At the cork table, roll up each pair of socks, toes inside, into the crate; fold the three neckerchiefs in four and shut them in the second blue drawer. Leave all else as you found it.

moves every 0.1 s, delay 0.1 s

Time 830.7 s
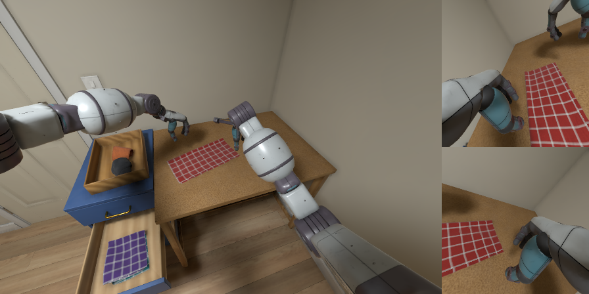C541 R519634414500600500529500596061t522517653i530599655m506599654e572631305 L445634431500600500438500421045t521475653i530410655m506409655e377551314 E493541

B498541467
B499540467
B499539468
B499538469
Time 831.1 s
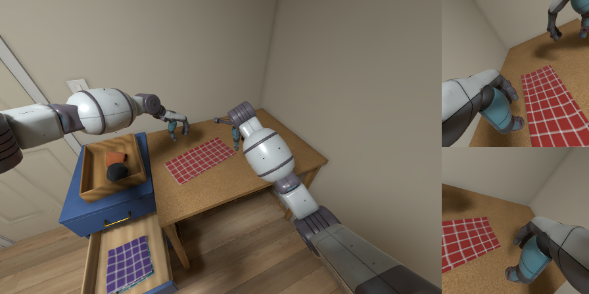C541 R519633414500600500529500596061t522517653i530599655m506599654e572631306 L445633431500600500438500421045t521475653i530410655m506409655e377551314 E493541

B499537471
B499534472
B498531475
B498528477
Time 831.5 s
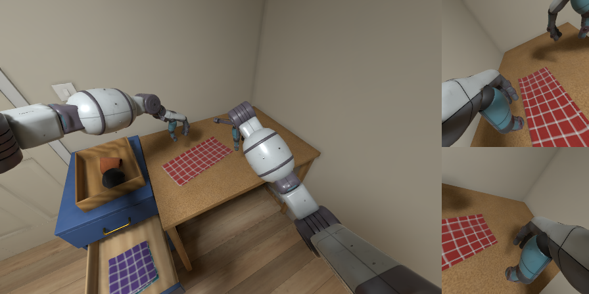C541 R519633414500600500529500596061t522517653i530599655m506599654e573631305 L445633431500600500438500421045t521475653i530410655m506409655e378551314 E493541

B499526479
B499523482
B499519485
B499514488
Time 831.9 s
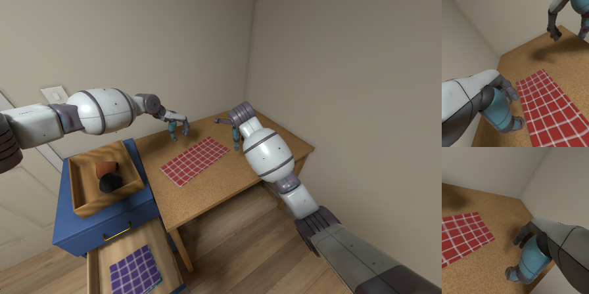C541 R519633414500600500529500596061t522517653i530599655m506599654e572631305 L445633431500600500438500421045t521475653i530410655m506409655e377551314 E493541

B500510491
B500506495
hold
hold
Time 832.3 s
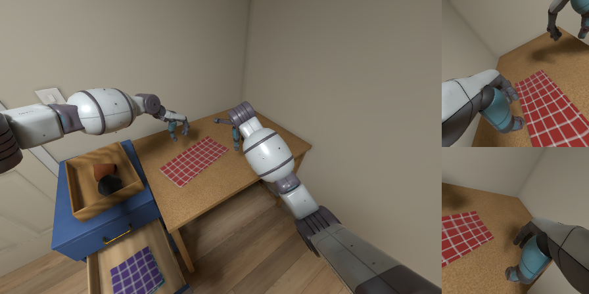C541 R519633414500600500529500596061t522517653i530599655m506599654e572631305 L445633431500600500438500421045t521475653i530410655m506409655e377551314 E493541

hold
hold
E508508
E526526
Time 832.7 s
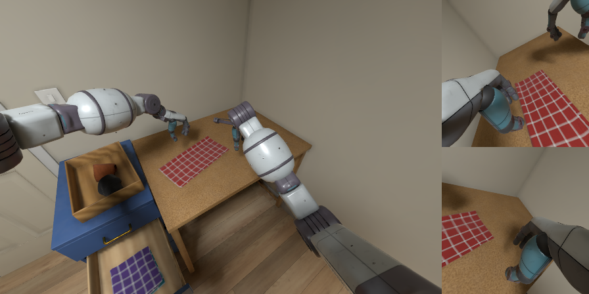C541 R519633414500600500529500596061t522517653i530599655m506599654e572631305 L445633431500600500438500421045t521475653i530410655m506409655e377551314 E493541

E542542
E544544
hold
hold
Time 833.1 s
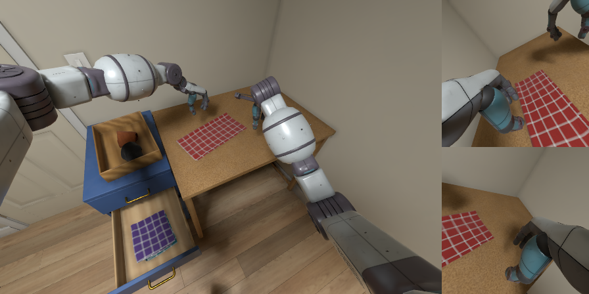C550 R546631411500600500542500591061t522517653i530599655m506599654e582629295 L474631438500600500427500431045t521475653i530410655m506409655e391548332 E502550

hold
hold
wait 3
R496502499m500499500 L502506503
R492504499500501500500t500500501i500499500 L503514507500501500500
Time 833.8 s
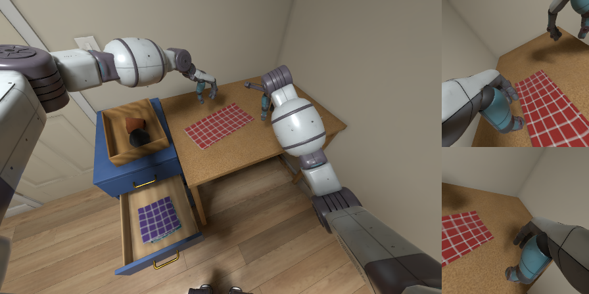C552 R552630409500600500545500589061t522517653i530599655m506599654e584628293 L481630439500600500425500434045t521475653i530410655m506409655e394548336 E503552

R487507498500502500500 L505522510
R485509499500502500500t500502500i500498500m500498500 L505525512500501500500
R483509498500502500500t500504500m500499500 L506527512500502500500
R484510497500502500500t500501500m500499500 L504528510e520519505
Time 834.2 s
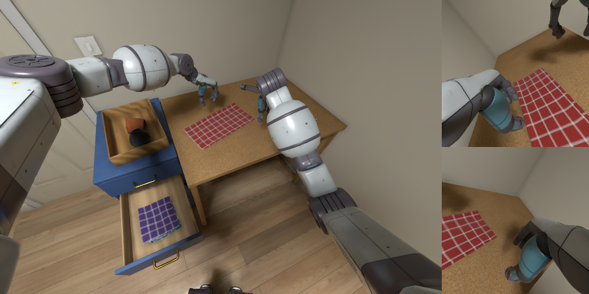C552 R547633409500600500547500588060t522518653i530598655m506598654e581630292 L483638443500600499424500435045t521475653i530410655m506409655e400554338 E503552

R483509496500503500500t500502500i500499500m500499500 L504528508501502501500
R483510496t500505500i500496500m500498500 L504528506
R483510496500502500500t499500500i500499500m500499500 L503530504501501500500
R483511497t500504500i500497500m500498500 L502530503
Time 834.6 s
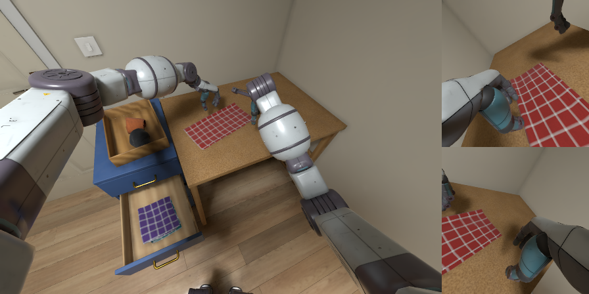C552 R540637408500600500550500587055t522521653i530596655m506597654e576632292 L485649446500600500423499437045t521475653i530410655m506409655e408562339 E503552

R483511497t499500500e493503499 L501529502
R483511496t500502500m500499500e500500500 L501528501
R487510496t500506499i500496499m500498499e502500500 L501523501
R491507497t500501500i500499500m500499500 L501516501
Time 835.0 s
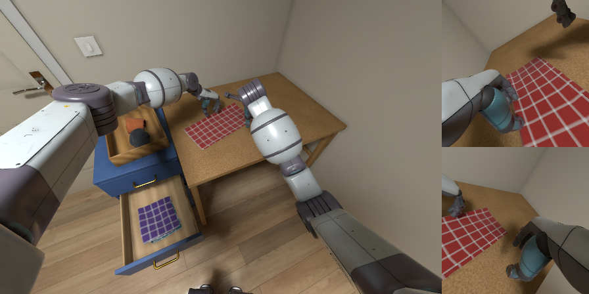C552 R533641406500600500551500586051t521523653i530594655m506595654e574633291 L486661447500600500422500437045t521475653i530410655m506409655e413571339 E503552

Rt500499500m500498500 L501508500
R498501499
hold
hold
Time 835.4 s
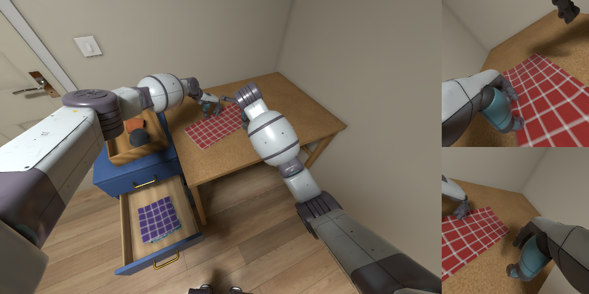C552 R531643405500600500551500586049t521524653i530593655m506593654e574633291 L486666447500600500422500437045t521475653i530410655m506409655e415574338 E503552

hold
hold
R501500500
hold
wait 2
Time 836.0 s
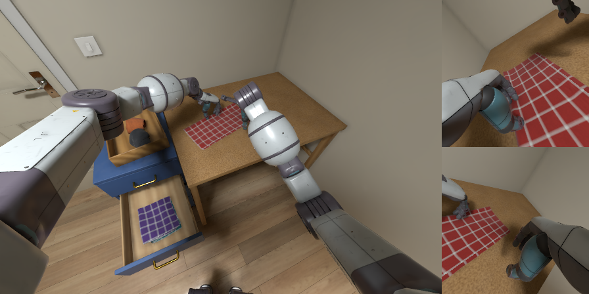C552 R531643405500600500551500586049t521523653i530593655m506593654e574633291 L486665447500600500422500437045t521475653i530410655m506409655e415574338 E503552

hold
L500502500
L500503500
L500504500
L500503501
L500503500
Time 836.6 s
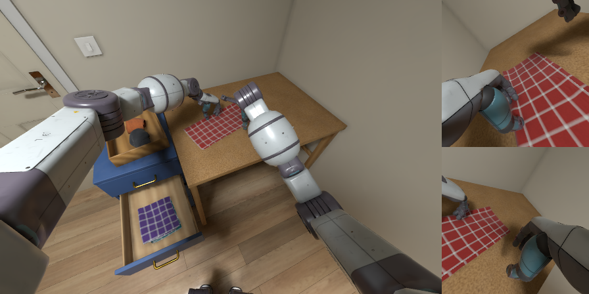C552 R531643405500600500551500586049t521523653i530593655m506593654e574633291 L486666447500600500422500437045t521475653i530410655m506409655e415574338 E503552

L501503500
L500504500
hold
hold
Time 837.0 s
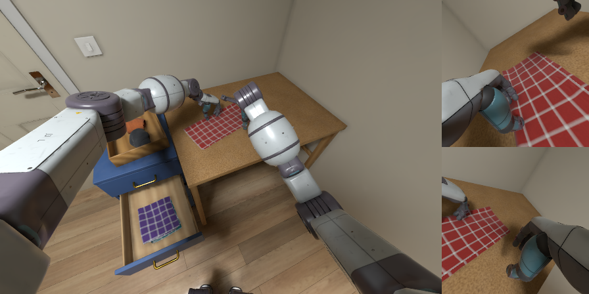C552 R531643405500600500551500586049t521523653i530593655m506593654e574633291 L486667448500600500422500437045t521475653i530410655m506409655e416575338 E503552

hold
Lt501499500
hold
Li500499500
hold
L500504500t500496500i500503500m500503500
Lt501493499i500504500
Lt501486498i500508499m500504499
Lt502481496i500511498m500505498
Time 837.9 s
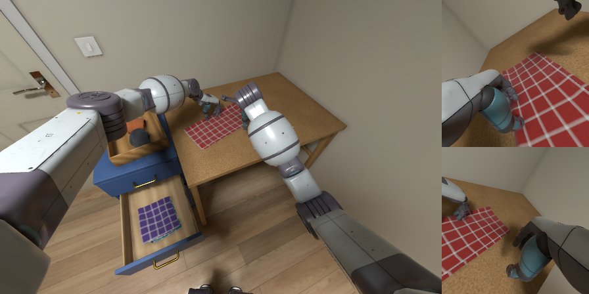C552 R531643405500600500551500586049t521523653i530593655m506593654e574633291 L486667448500600500422500437042t521474653i530411655m506411655e416575338 E503552

Lt502478495i500515497m500508498
L498503499i500513497
Lt501487496i500511497m500507499
L498502499t500493498i500507498m500506499
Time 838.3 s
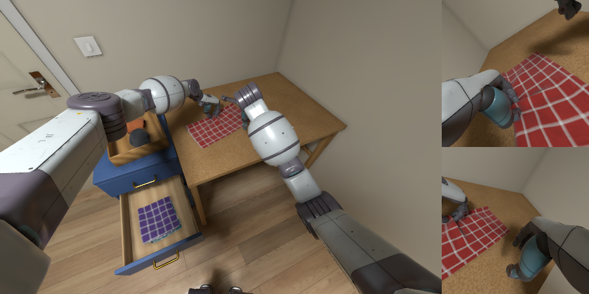C552 R531643405500600500551500586049t521523653i530593655m506593654e574633291 L486668447500600500422501437009t523451649i530424652m506419653e416576338 E503552

L499503500t499498500i500503500m500504500
L500503500t499503502i500500501
Lt499505502i500499501m500500501
Lt499506503i500497502
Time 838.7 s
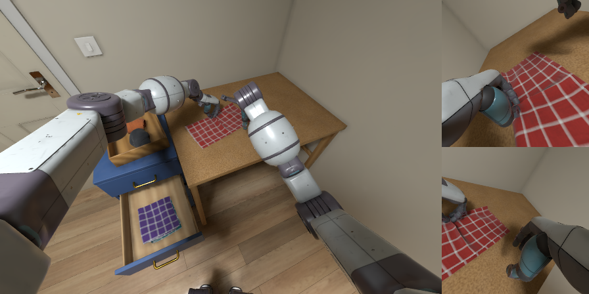C552 R531643405500600500551500586049t521523653i530593655m506593654e574633291 L486668448500600500422501437002t523448649i530429651m506424652e416576338 E503552

L499504500t499507503m500499502
Lt499507502i500495502
Lt499506502i500496502m500500501
hold
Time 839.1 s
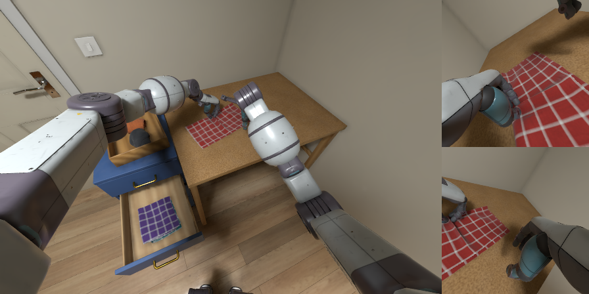C552 R531643405500600500551500586049t521523653i530593655m506593654e574633291 L486668448501600501422501437007t522453651i530428652m506424653e416576338 E503552

Lt500500501i500499501m500501501
L500504500t500494499i500503500m500503500
Lt501491497i500505499m500504499
Lt501492498
L499504499t501489496i500508497m500505498
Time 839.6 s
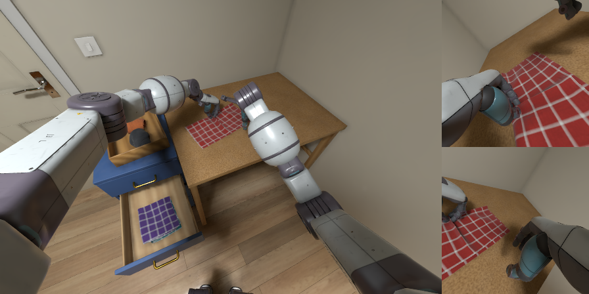C552 R531643405500600500551500586049t521523653i530593655m506593654e574633291 L486668448501600500422501437000t522449650i530430653m506427653e416576338 E503552

Lt501488496i500509497m500505499
Lt501486494i500511496m500505498
Lt502485494m500504499
Lt502485494i499512496m500504499
Lt502485494
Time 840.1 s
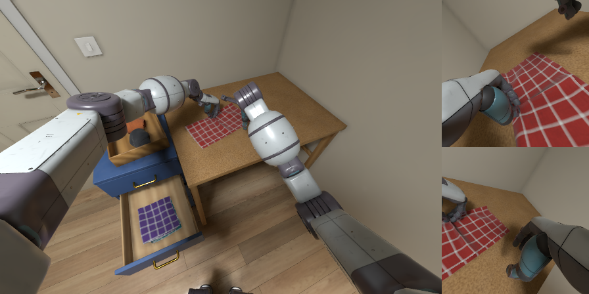C552 R531643405500600500551500586049t521523653i530593655m506593654e574633291 L486668448501600500422501437000t522448650i530431653m506431652e416576338 E503552

Lt502484494i499513496
Lm501504499
Li500513495
Lt503482493i500514495m500504498
Lm500504498
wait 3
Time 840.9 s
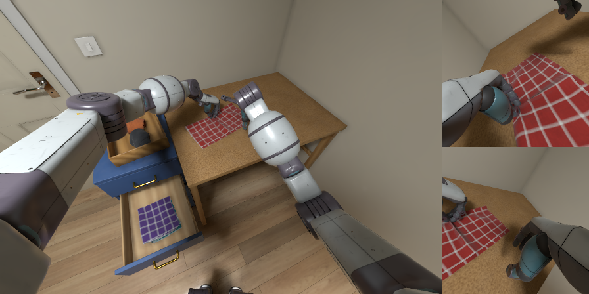C552 R531643405500600500551500586049t521523653i530593655m506593654e574633291 L486668448501600501422501437000t522448651i530431654m506433652e416576338 E503552

L499500499
L499495499
L499488500m500504499
L500483501500501500500
L500482500500503500500
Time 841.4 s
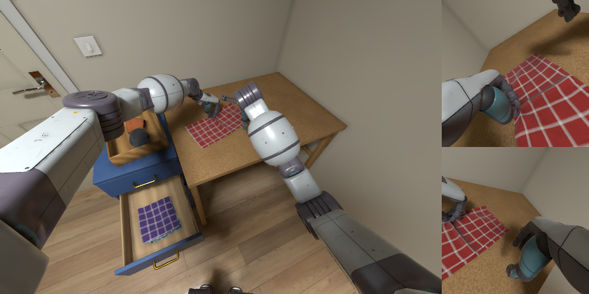C552 R531643405500600500551500586049t521523653i530593655m506593654e574633291 L486666447500600500422500437000t522448651i530431654m506433652e414574338 E503552

L501484499499506500500i499515494m500504498
L501485500499509501500t503481492
L500486501499510501500
L500487500500511500500
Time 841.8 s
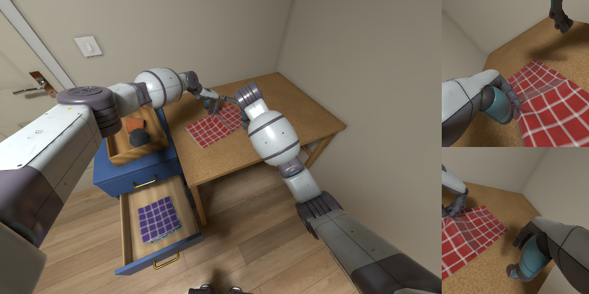C552 R531643405500600500551500586049t521523653i530593655m506593654e574633291 L486658447500600500418500443000t522448651i530431654m506434652e414572339 E503552

L500487500500511500500
L500488500499511500500
L500488501499511500500
L500492500499509500500
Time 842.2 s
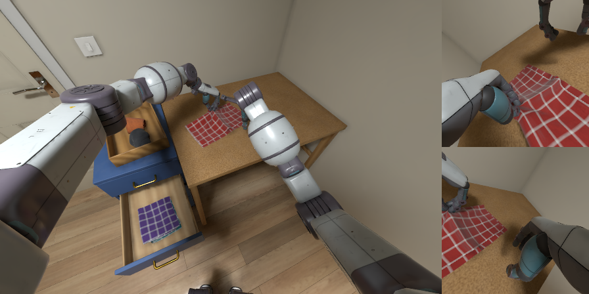C552 R531643405500600500551500586049t521523653i530593655m506593654e574633291 L486653447499600500410499457000t521448651i530431654m506434652e417571340 E503552

L501495500500506500500
hold
L499499500500501501500
hold
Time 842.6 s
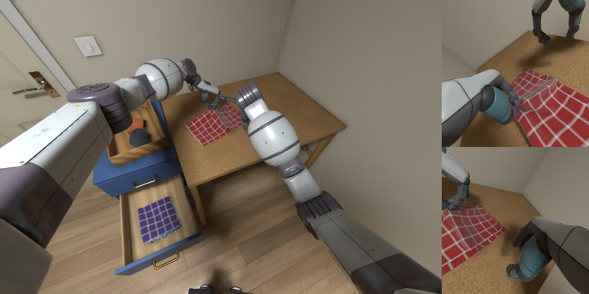C552 R531643405500600500551500586049t521523653i530593655m506593654e574633291 L486650447500600500406500465000t521448651i530431654m506434652e420571340 E503552

L500500500
hold
hold
hold
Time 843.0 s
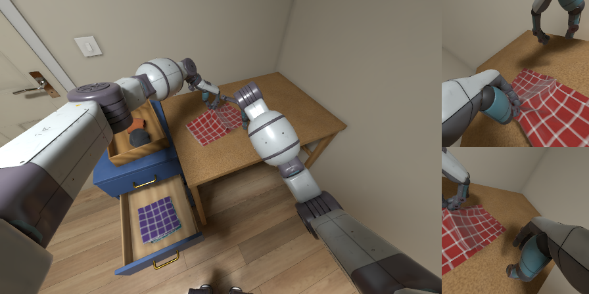C552 R531643405500600500551500586049t521523653i530593655m506593654e574633291 L486650447499600500406499466000t521448651i530431654m506434652e420570340 E503552

hold
R496504502500502500500t500497500i500503500m500503500e499498503
R492508504500504500500t500498500i500502500m500502500e497496506 L500500500500502499500
R487513506499506500500t500495500i500505500m500505500e490497507 L500500500500503499500
R484515508500508500500t500498500i500501500m500501500e482498507 L500501500500503499500
R483516510500508500500t500496500i500504500m500504500 L500501500500504500500
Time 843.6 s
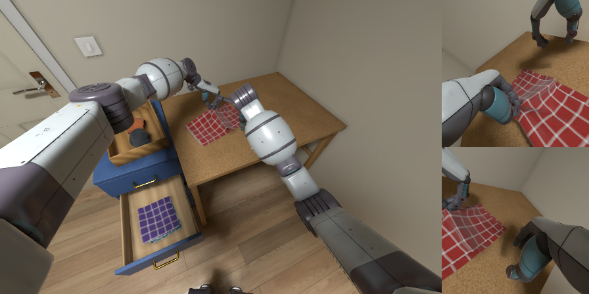C552 R528646407500600500555500584054t521521653i530595655m506596654e572632293 L486650447500600500405500468000t521448651i530431654m506434652e421571341 E503552

R483515511500508500500t500499500i500501500m500501500 L500500500500504500500
R485515511500508500500t500496500i500504500m500504500 L500500500500504500500
R485515511500509500500t500493500i500507500m500506500 L500501500500503500500
R485514513500510500500t500490500i500510500m500509500
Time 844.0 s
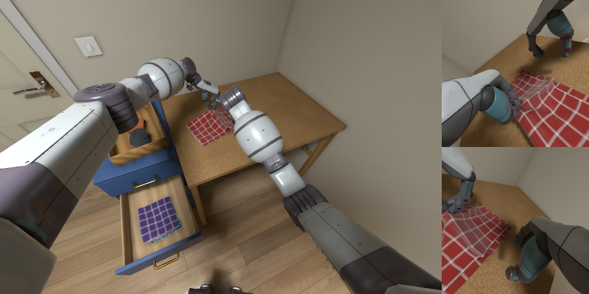C552 R522652411500600499564501576060t521518653i530598655m506599654e563632296 L486650447500600500404500473000t521447651i530431654m506434652e424571341 E503552

R484514514501512499500
R485514515501513499500
R487515513500512500500m500502500
R491516511500509500500
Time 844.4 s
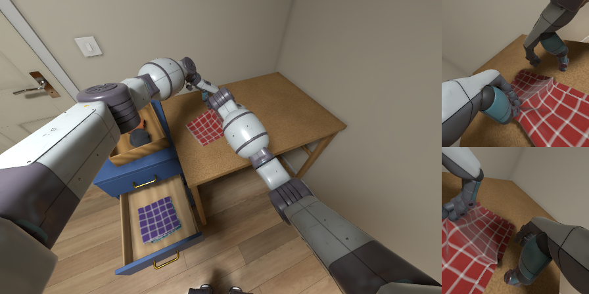C552 R516658416500600499576500565078t521509653i530608655m506607654e551629300 L486650447500600500403500474000t521447651i530431654m506434652e425571341 E503552

R493519508501506500500e492492508
R496518505501504499500e501494507
R499512503e505495506
R500507500500501500500
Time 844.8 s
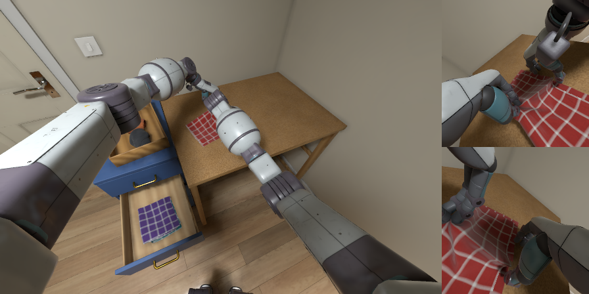C552 R513665420500600500582500557079t521508653i530608655m506608654e547625304 L486650447500600500403500474000t521447651i530431654m506434652e425571341 E503552

hold
hold
hold
hold
R500502501
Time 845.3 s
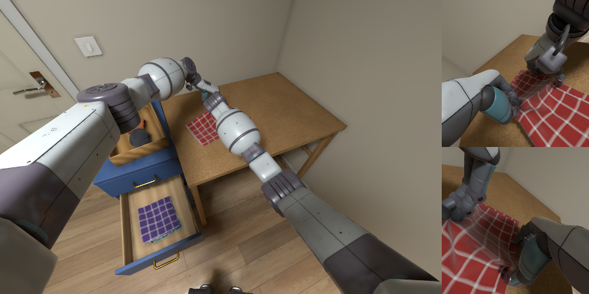C552 R513667420500600500583500556079t521508653i530608655m506608654e547625305 L486650447500600500403500474000t521447651i530431654m506434652e425571341 E503552

R500503500
R500503500
R500503500
R500503500
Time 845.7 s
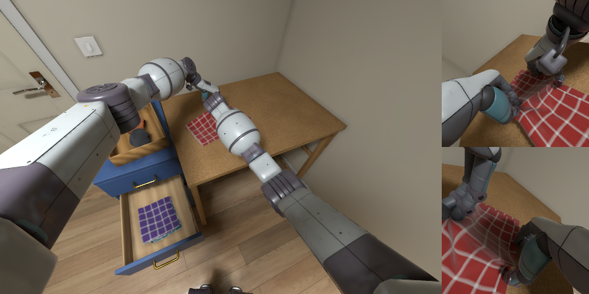C552 R513668420500600500583500556079t521508653i530608655m506608654e547625305 L486650447500600500403500474000t521447651i530431654m506434652e425571341 E503552

R500504500
R500504500
R500504500
hold
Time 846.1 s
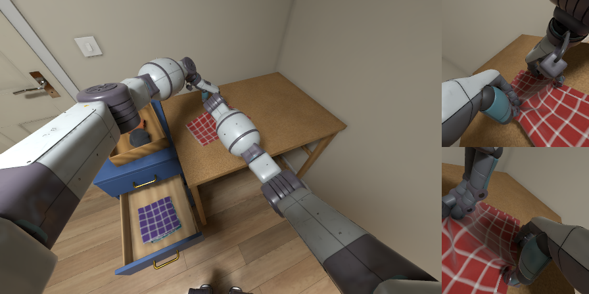C552 R513668421500600500583500556079t521508653i530608655m506608654e547625305 L486650447500600500403500474000t521447651i530431654m506434652e425571341 E503552

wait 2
Rt500503500i500497500m500497500
Rt501507500i500496500m500498500
R500503500t501514500i500491500m500496500
Rt501521499i500487500m500493500
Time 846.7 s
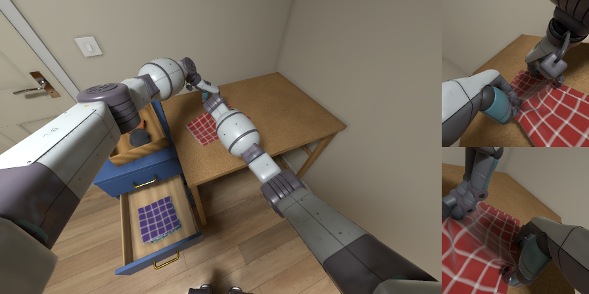C552 R513669421500600500583500556079t521508653i530607655m506608654e547625305 L486650447500600500403500474000t521447651i530431654m506434652e425571341 E503552

Rt502526497i500483499m500491499
Rt501522497i500485499m500490499
Rt501515497i500485498m500490499
Rt500504500i500490499m500492500 Lt503481493
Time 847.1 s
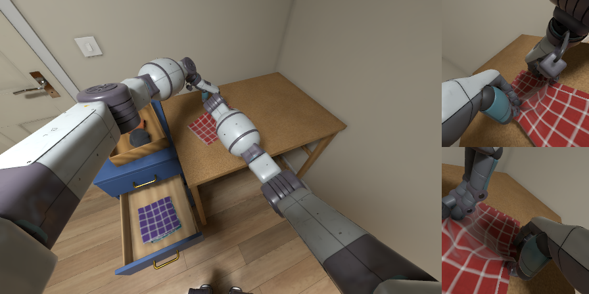C552 R513668421500600500583499556043t523533651i530595654m506598653e547625305 L486650447500600500403500474000t521447651i530431654m506434652e425571341 E503552

Rt500498501i500494499
Rt499491502i500500501m500500501
Rt499486502i500504501m500503501
Rt499486502i500505501m500504501 Li499516494m501505498
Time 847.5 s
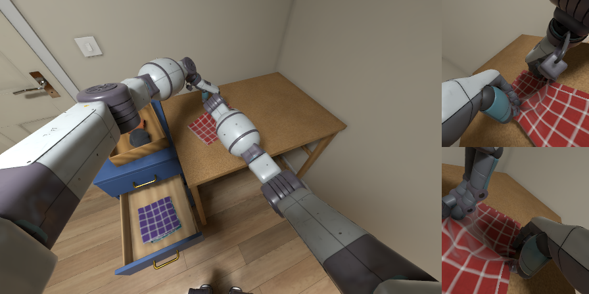C552 R513669421500600500583499556034t522535651i530589654m506591653e547625304 L486650447500600500403500474000t521447651i530431654m506434652e425571341 E503552

Ri500506500
Rt499492501i500506501 Lt503481492
Rt499492501i500506501
Rt500492501
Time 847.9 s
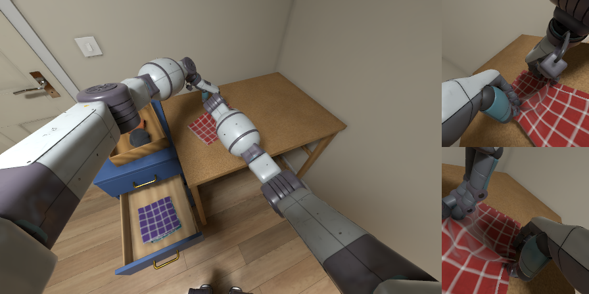C552 R513668421500600500583500556048t522526653i530593654m506594654e547625305 L486650447500600500403500474000t521447651i530431654m506434653e425571341 E503552

Rt500501500i500499500m500497500
Rt501506500i500497500m500499500
Rt501513498i500493499m500497499
Rt501518497i500490498m500496499
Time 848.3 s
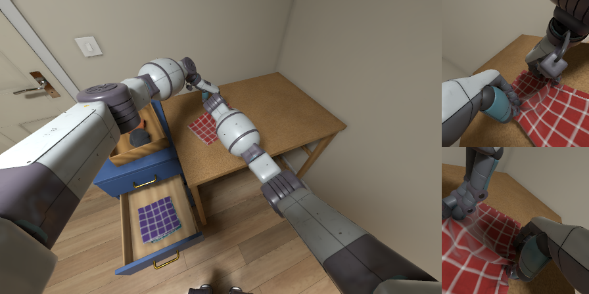C552 R512668421500600500583500556051t521522653i529594655m506593654e547625305 L486650447500600500403500474000t521447651i530431654m506434653e425571341 E503552

Rt502524495i500485497m500493498
Rt501519495i500485497m500493498
R500503499t501515496i500486498m500493499
Rt501509498i500490499m500494500
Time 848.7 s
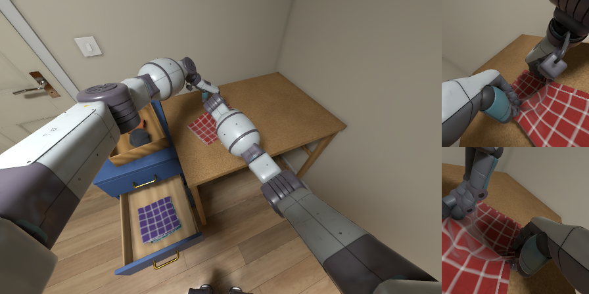C552 R513669421500600500583500556019t523545649i529581652m506587652e547625304 L486650447500600500403500474000t521447651i530431654m506434653e425571341 E503552

R500502499t500503500i500494499m500495500
R499503500t499498502i500498500m500497500
Rt499494503i500501501m500498501
R499503500t499492503i500503502m500500501
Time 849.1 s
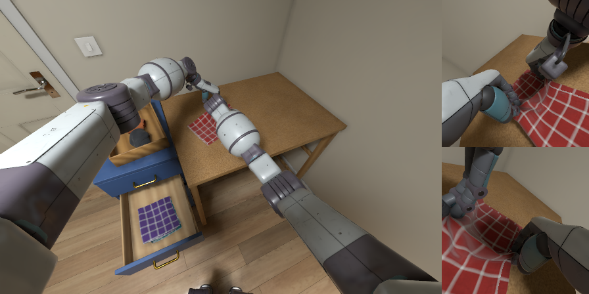C552 R513669421500600500583500556004t523552648i529573651m506581652e547625304 L486650447500600500403500474000t521447651i530431654m506434653e425571341 E503552

Rt499493503i500504502m500499501
Rt499494502
R500504500t499494502i500505502m500499501
Rt499492502i500505502m500500501
Ri500504502m500499501
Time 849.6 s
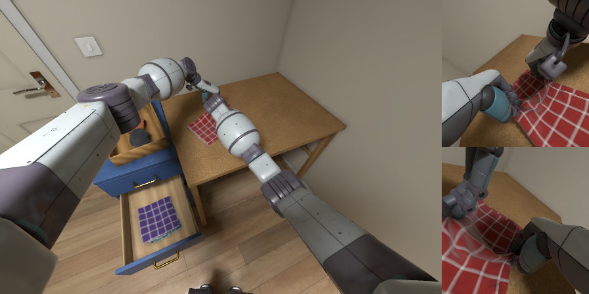C552 R513669421500600500583500556010t522546651i529574653m506580653e547625305 L486650447500600500403500474000t521447651i530431654m506434653e425571341 E503552

R500504499t500495502i500504502m500501501
R500503500t500501501i500501501m500499500
Rt501506499i500498499m500498499
Rt501513496i500493498m500495498
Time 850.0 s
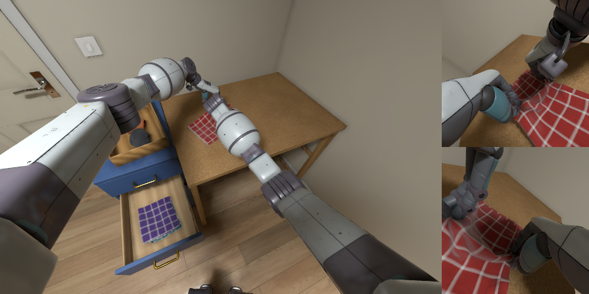C552 R512668421500600500583500556014t522543652i529575654m506580654e547625305 L486650447500600500403500474000t521447651i530431654m506434653e425571341 E503552

Rt502518494i500490497m501493498
hold
Rt501508497
Rt501504499m500499500
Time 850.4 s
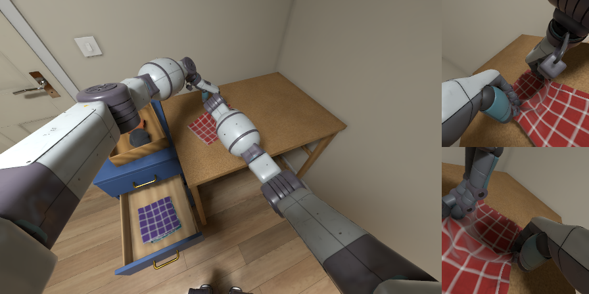C552 R513669421500600500583500556000t522556649i529569652m506573652e547625304 L486650447500600500403500474000t521447651i530431654m506434653e425571341 E503552

Rt501502500i500497499
Rt500500501i500498500m500501501
R500500499t500499501i500499500
R500496499t500493502i500503501m500503501
R500495500500499500500t499486503i500506502m499504502
R500495501500498500500t499481503i500511502m499508502
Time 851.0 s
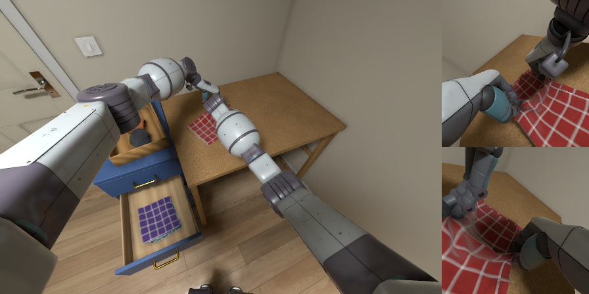C552 R513668420500600500583500556000t522553650i529571653m506574653e547625304 L486650447500600500403500474000t521447651i530431654m506434653e425571341 E503552

R500497500500498500500t499489502i500505501m500502501
R499498500500498500500t500492501i500506500m500504500
R499499500500498500500t500498500i500501500m500500499
R499500500500497500500t500495500i500504500m500504500
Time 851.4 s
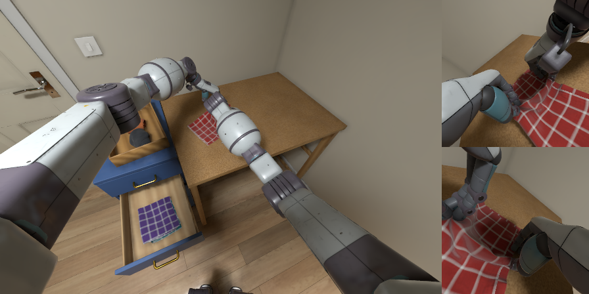C552 R512667420500600500581500558021t521537653i529579655m506579655e548625304 L486650447500600500403500474000t521447651i530431654m506434653e425571341 E503552

R499500500500497501500t500498500i500502500m500502500
Rt500495500i500505500m500505500
R498500500500497500500t500498500i500502500m500502500
R497500501500495500500t500494500i500505500m500505500
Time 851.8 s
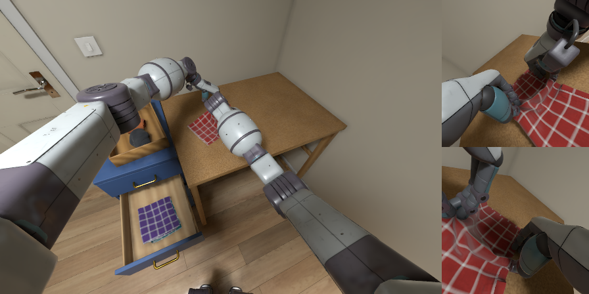C552 R512666421499600500579500561028t521534653i530583655m506583654e549625304 L486650447500600500403500474000t521447651i530431654m506434653e425571341 E503552

R496501502500493500500t501492500i500507500m500507500
R496500504500492500500t501489500i500510500m500510500
R494501506500491500500t501489500i500509500m500509500
R492501509500490500500t500491500
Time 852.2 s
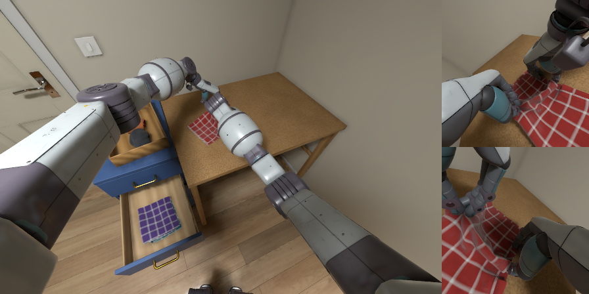C552 R511666421500600500574500568044t522526653i530590655m506590654e550626304 L486650447500600500403500474000t521447651i530431654m506434653e425571341 E503552

R490501511500489500500t500497500
R489501512500490500500
R492502509500492501500
R496501504
